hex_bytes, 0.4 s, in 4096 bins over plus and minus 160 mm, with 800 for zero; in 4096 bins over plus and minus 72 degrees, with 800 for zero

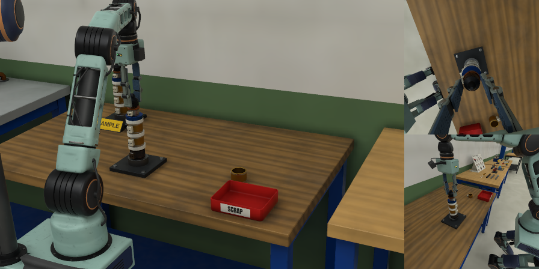R -246 575 1736, 0 100 0, 46 0 89, 44. Base. Camera 818, -2 38 93, 100 4 0

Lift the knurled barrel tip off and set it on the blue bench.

8008008007FD801D55AE4800800800
